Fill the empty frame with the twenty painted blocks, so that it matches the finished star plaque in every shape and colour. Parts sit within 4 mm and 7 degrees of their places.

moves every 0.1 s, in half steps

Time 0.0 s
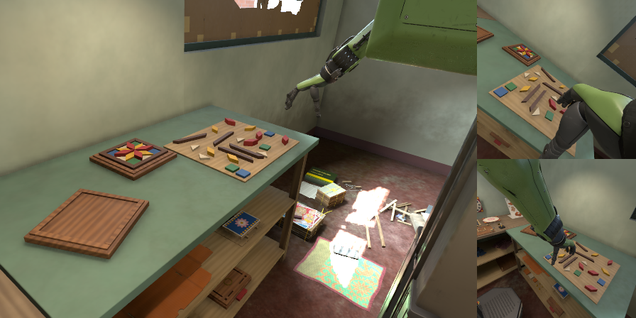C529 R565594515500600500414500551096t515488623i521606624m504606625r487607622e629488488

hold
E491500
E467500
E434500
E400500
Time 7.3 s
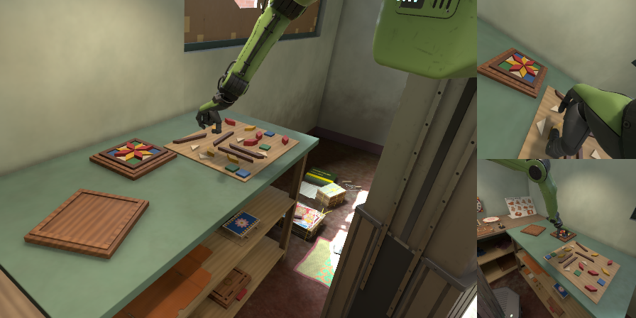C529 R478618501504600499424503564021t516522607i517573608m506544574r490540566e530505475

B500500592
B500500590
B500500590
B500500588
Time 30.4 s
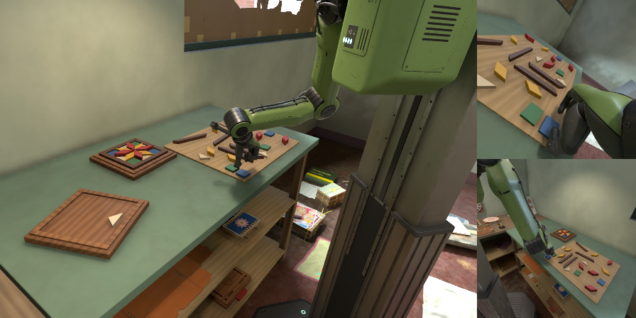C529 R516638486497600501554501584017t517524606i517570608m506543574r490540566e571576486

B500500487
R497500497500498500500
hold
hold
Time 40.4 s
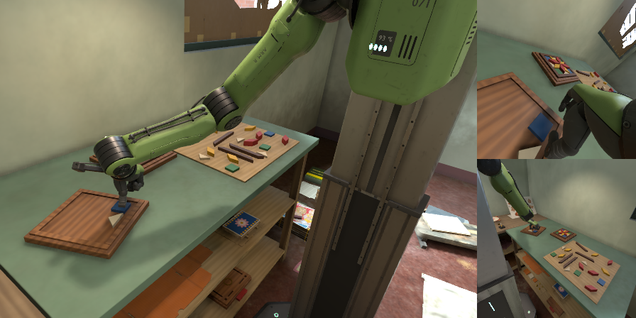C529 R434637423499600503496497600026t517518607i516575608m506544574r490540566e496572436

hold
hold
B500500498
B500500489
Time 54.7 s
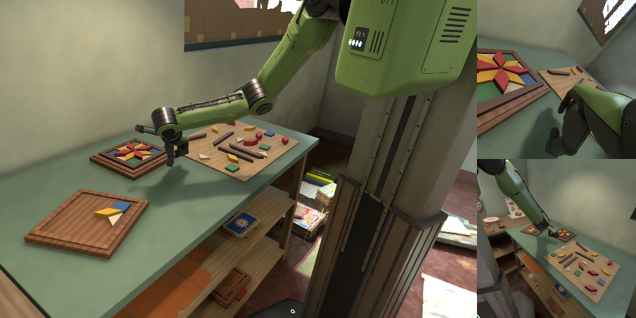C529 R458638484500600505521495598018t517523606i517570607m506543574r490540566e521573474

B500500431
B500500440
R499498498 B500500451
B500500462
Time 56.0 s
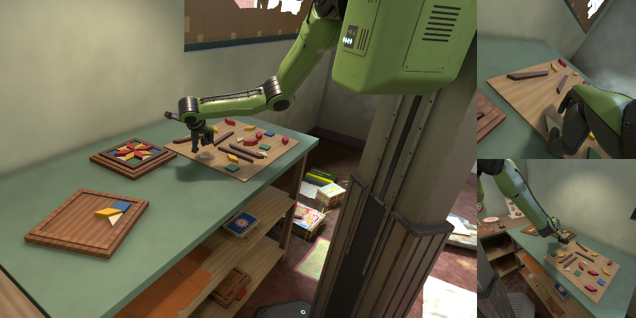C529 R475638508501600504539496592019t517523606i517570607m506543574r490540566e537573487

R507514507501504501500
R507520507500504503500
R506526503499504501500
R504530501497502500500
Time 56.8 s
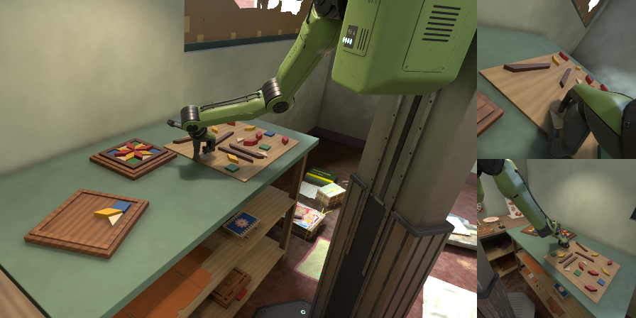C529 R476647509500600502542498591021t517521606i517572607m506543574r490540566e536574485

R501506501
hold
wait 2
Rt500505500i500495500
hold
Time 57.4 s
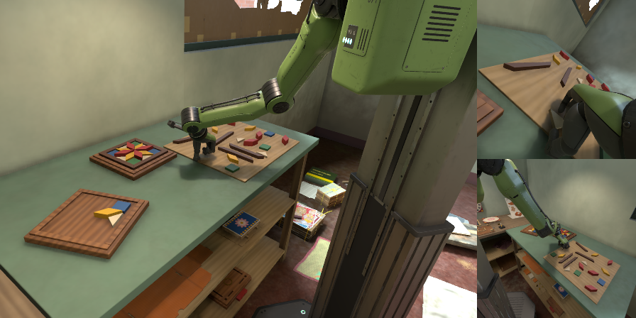C529 R477648509499600502542499591020t517522606i517571607m506543574r490540566e536574484

Ri500495500
Rt500502500i501495500
Ri501495500
Rt500502500i500495500
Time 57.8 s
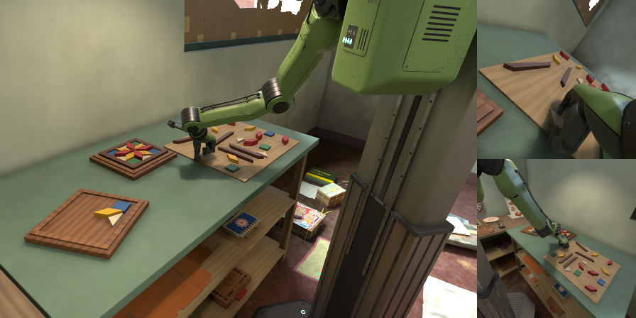C529 R477648509499600502542499591013t517526606i518565608m506543574r490540566e536574484

Rt500499500i500499500
Rt500501499i500499499m500500498r500500499
R501502499m500500497r500500497
Rt500503499i500497499m500500497
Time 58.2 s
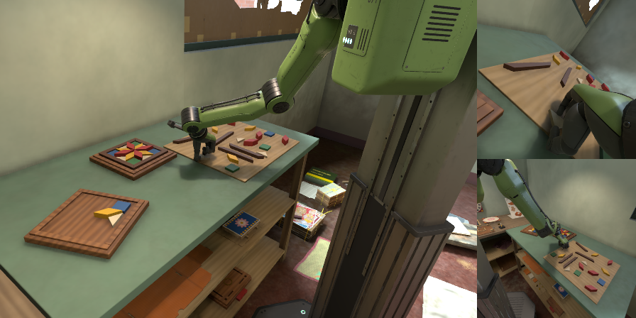C529 R477648509499600502542499591013t517526606i518564608m506543573r490540565e536574484

Rm500500497r500500497
R500500500m500500497r500501498
hold
R500498500r500501499
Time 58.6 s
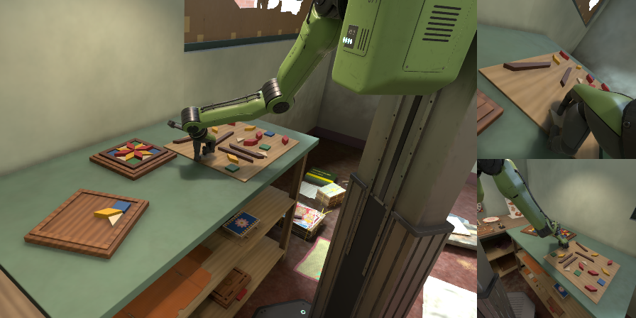C529 R477648509499600502542499591012t517527607i517565608m506543569r490541561e536574484

R500494500
R500488500
R500482500503500500500
R500476500
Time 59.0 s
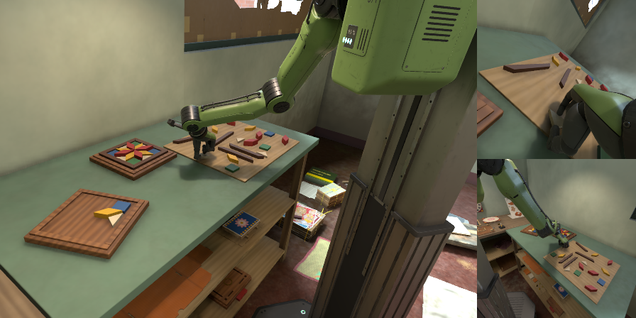C529 R477646509500600503542498591012t517527607i517565608m506543569r490541561e537574485

R500472500503500500500
R489466512506506497500
R473456535507516493500
R455458556507526493500
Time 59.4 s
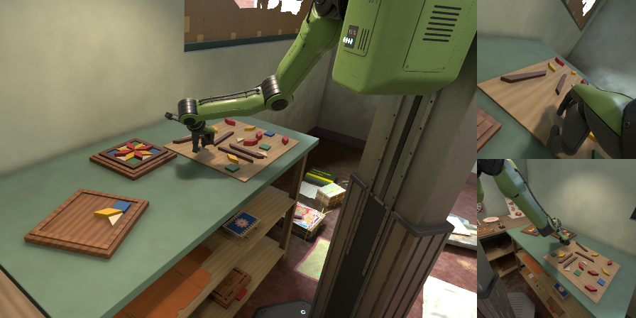C529 R474639512502600506546493589012t517527607i517565608m506543569r490541561e533572487

R454476569503532494500
R461494570500532497500
R470500566497530503500
R484502546496522504500
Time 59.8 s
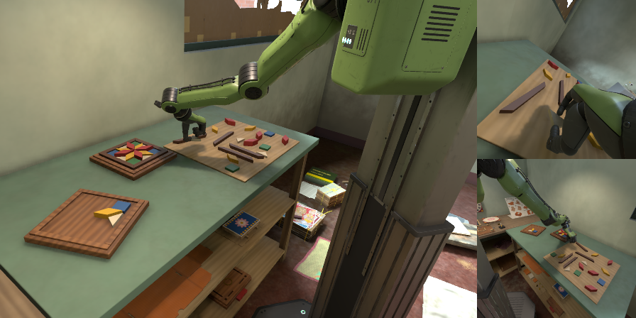C529 R466636526505600506564492576012t517527607i517565608m506543569r490541561e514563484

R496502521
hold
hold
hold
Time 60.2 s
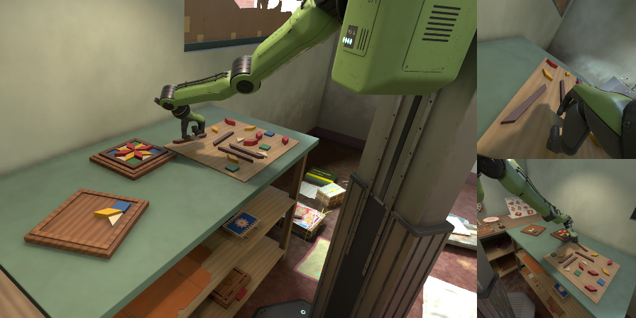C529 R465636529504600504567494574012t517527607i517565608m506543569r490541561e510560484

hold
hold
B500500506
B500500517
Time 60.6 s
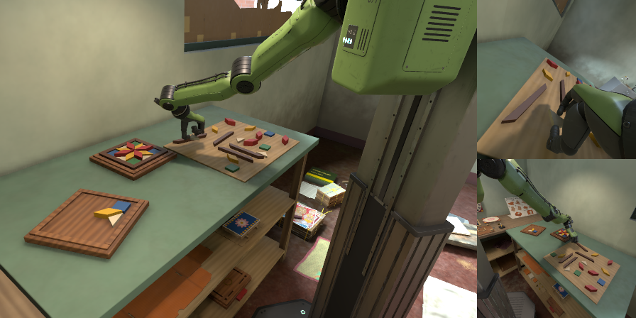C529 R465636528504600505567494574012t517527607i517565608m506543569r490541561e510560484

B500500532
R497498497 B500500545
B500500556
R499498496 B500500565
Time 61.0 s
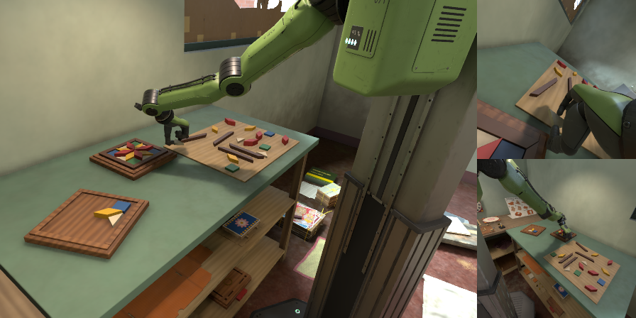C529 R449636510504600505556494582012t517527607i517565608m506543569r490541561e502560474

B500500572
B500500577
R502500499 B500500580
B500500581
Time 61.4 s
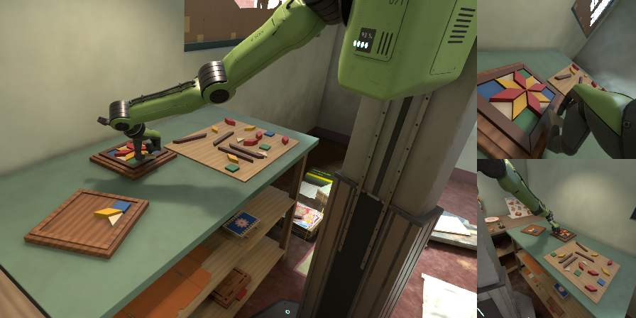C529 R430636478503600506537494593012t517527607i517565608m506543569r490541561e490561455

B500500580
B500500577
B500500571
B500500562
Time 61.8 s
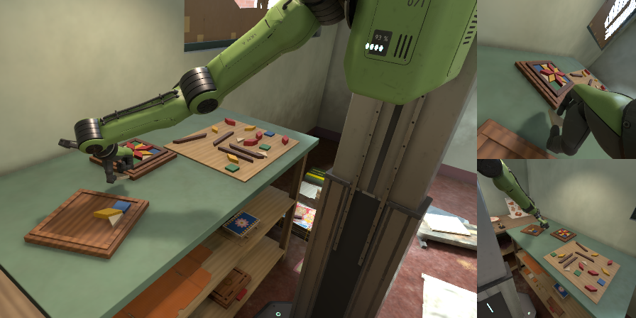C529 R420636443501600506516494598012t517527607i517565608m506543569r490541561e482561433

B500500553
B500500541
R500500502 B500500530
B500500516
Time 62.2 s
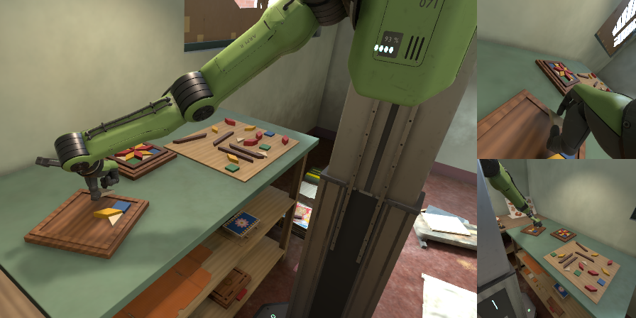C529 R417636424501600506505494600012t517527607i517565608m506543569r490541561e480561419

R499500504
hold
hold
hold
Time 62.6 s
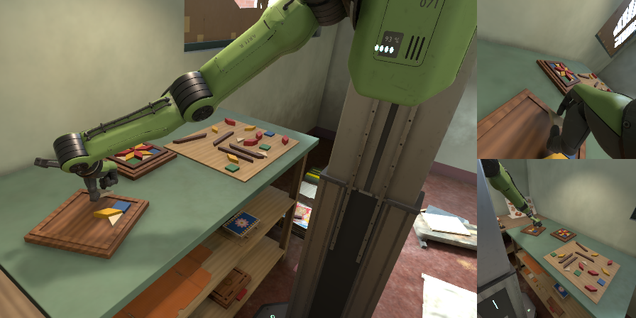C529 R417636424501600506505494600012t517527607i517565608m506543569r490541561e480560418

hold
R500508504500504500500
R501516510498506500500
R503524508496506500500
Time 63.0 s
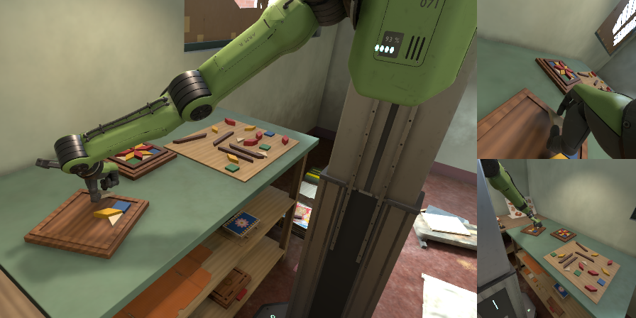C529 R417638425501600506507494600012t517527607i517565608m506543569r490541561e479560417

R502524502494502503500
R502524500
R500520500494498503500
R500514500
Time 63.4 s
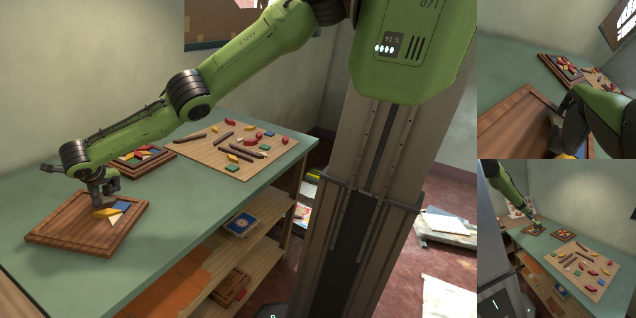C529 R417643426499600502508498600012t517527607i517565608m506543569r490541561e478559414

R500510500
R502506502498500500500
R500504500
hold
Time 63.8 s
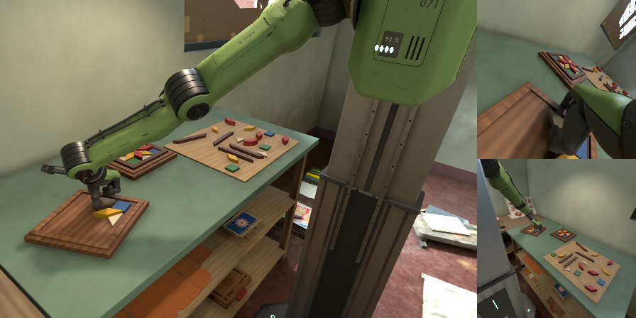C529 R417644426499600501508499600012t517527607i517565608m506543569r490541561e478558413

hold
Rt499501499
Rt499500500i500499500
Rt500499500i500501500
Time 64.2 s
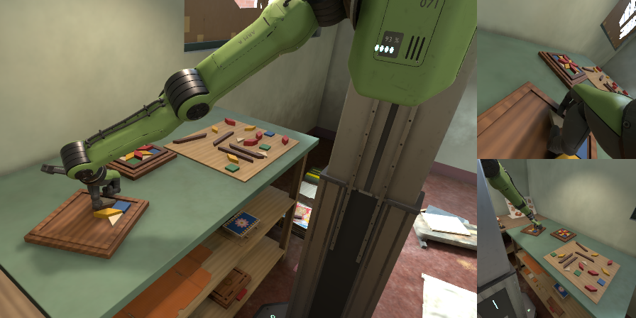C529 R417644426499600501508499600012t517527607i517565608m506543569r490541561e478558413

Rt500498500i500503500
Rt500496500i500504500
Rt500498500i499504500m500500502r500499502
Rm500500504r500499504
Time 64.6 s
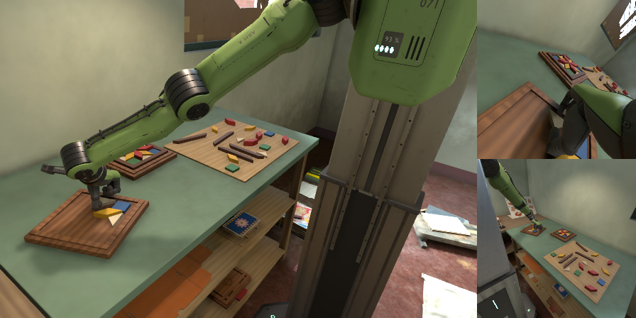C529 R417644426499600501508499600017t517524607i517569608m506543570r490541562e478558413

Rm500500504
R500498500m500500503r500500503
R500494500m500500502
R500490500502500500500i500499499
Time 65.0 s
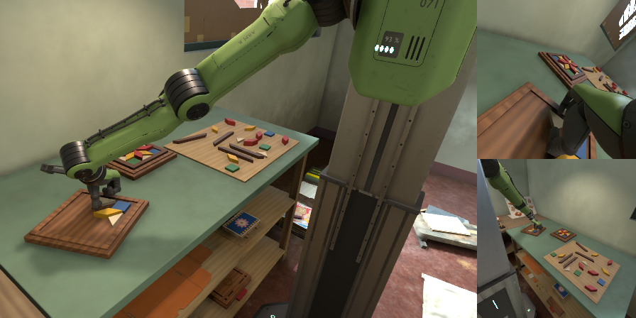C529 R417644426499600501508499600017t517524607i517570608m506543574r490540566e478558413

R502486500504500500500
R502482498506498497500
R507474495508490497500
R515468492509480495500
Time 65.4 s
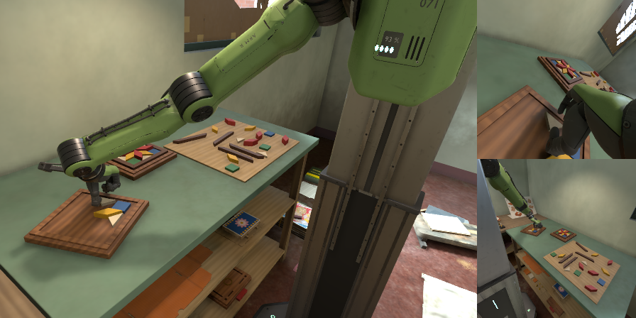C529 R418639425501600506503494600017t517524607i517569607m506543574r490540566e479560417

R531476492511468495500
R546486495507460495500
R560496495506452497500
R566502494500448500500
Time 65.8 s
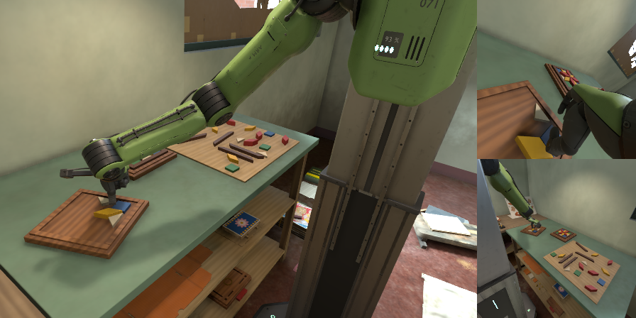C529 R426637424501599511479489597017t517524607i517569607m506543574r490540566e490568433

R572504493496446500500
R574504493492448501500
R568504494490454501500
R558506495490464501500
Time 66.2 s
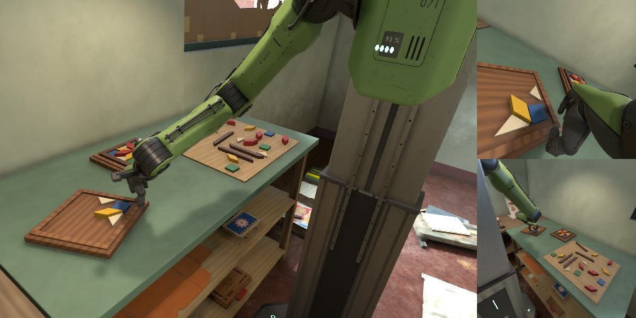C529 R441637424496600506443493582017t517524607i517569607m506543574r490540566e502569453

R534504494494478499500
hold
R500502496
R500502498
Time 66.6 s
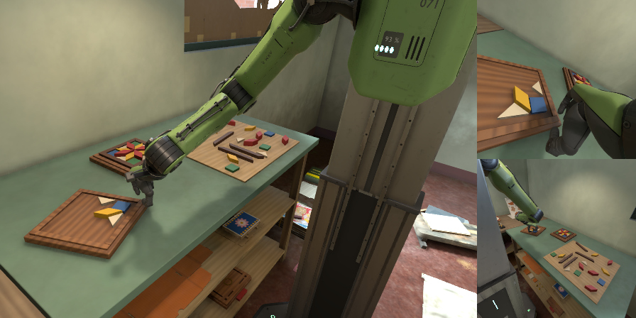C529 R444638423496600504438495578017t517524607i517569607m506543574r490540566e505568458

hold
B500500496
B500500488
B500500478
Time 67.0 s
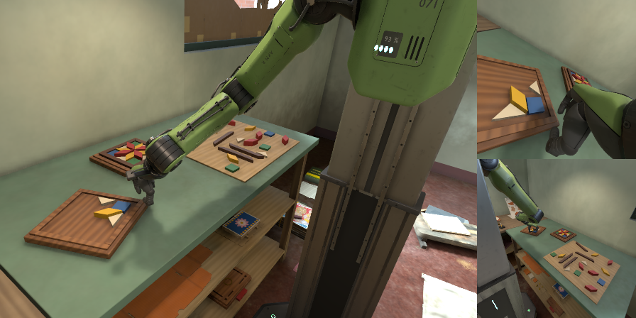C529 R444638426496600504439495579017t517524607i517569607m506543574r490540566e506568459

B500500468
R500500502 B500500459
B500500451
R502500502 B500500445
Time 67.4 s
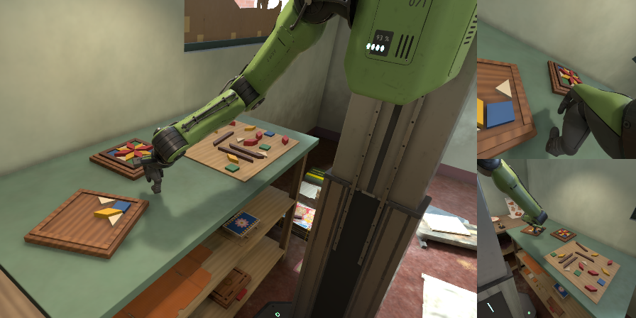C529 R448638443497600505449495586017t517524607i517569607m506543574r490540566e512568467

R502500501 B500500438
B500500431
B500500425
B500500421
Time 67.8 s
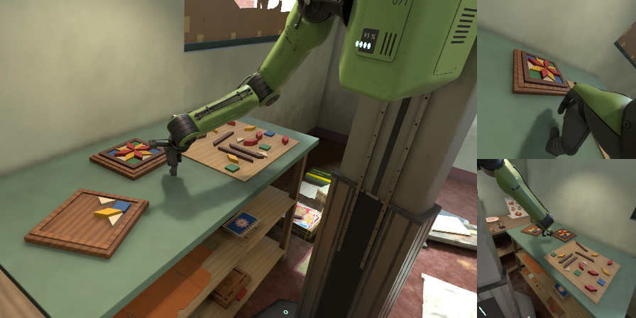C529 R457638470498600505467495594017t517524607i517569607m506543574r490540566e524568480

R501500502501502502500 B500500417
B500500415
B500500413
R500498500500500500500 B500500412
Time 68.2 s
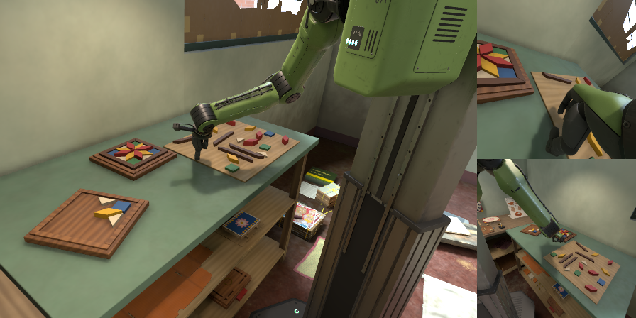C529 R476638500499600505492494600017t517524607i517569607m506543574r490540566e543568493

B500500413
B500500414
B500500416
B500500419
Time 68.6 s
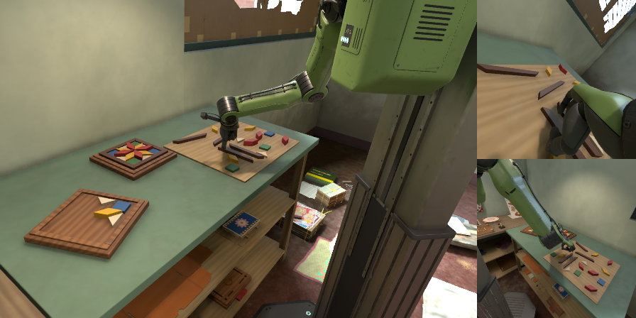C529 R498638521500600506513494599017t517524607i517569607m506543574r490540566e565568501

B500500423
B500500429
B500500435
B500500442
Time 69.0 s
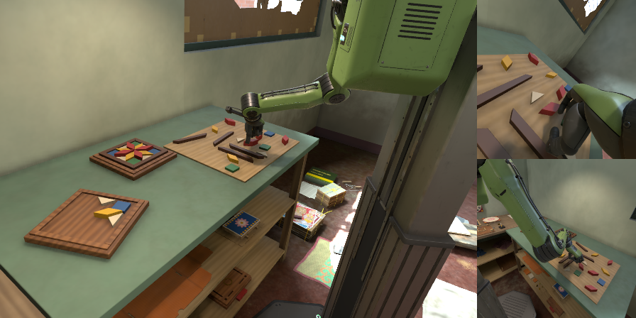C529 R523638537501600506534494594017t517524607i517569607m506543574r490540566e585568504

R498500499 B500500450
B500500458
R498498499 B500500466
B500500475
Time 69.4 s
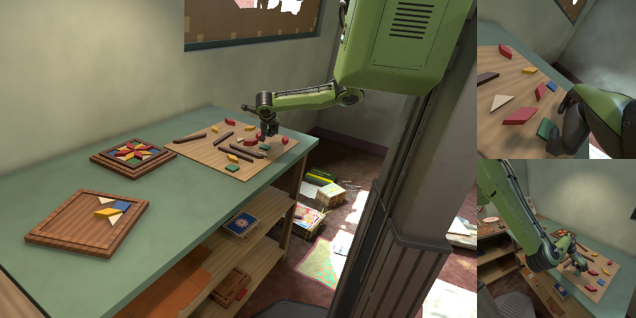C529 R541638544502600505546495589017t517524607i517569607m506543574r490540566e596568503

R498498499500498500500 B500500484
hold
hold
hold
hold
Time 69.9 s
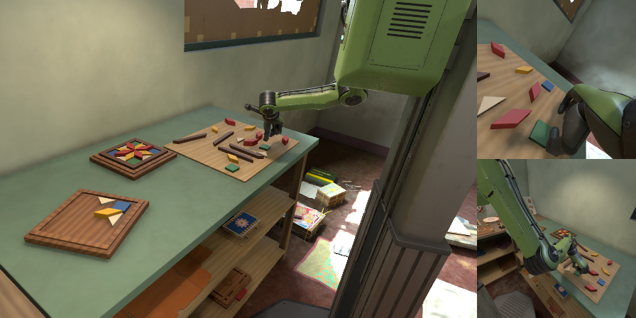C529 R543638545502600505547495588017t517524607i517569607m506543574r490540566e599568503

hold
R494502498t499496500i499504500
R489504497498500499500t498492500i499509500
R487504494496500499500
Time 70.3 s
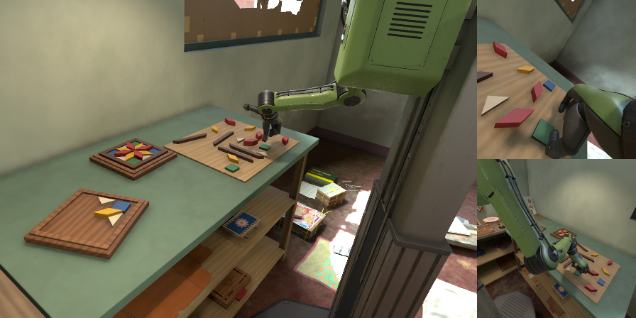C529 R542638545502600504547496588025t516519607i516575608m506543574r490540566e598569503

R489506495t500495500
R490512497498500501500
R492520498495500503500
R494528498
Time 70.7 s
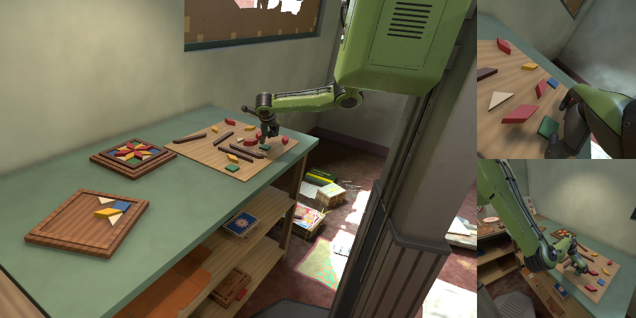C529 R540641544501600501547498588030t516516607i516578608m506543574r490540566e596570501

R494530498495500503500
R499528498
R501524498498500501500
R500518500498500501500
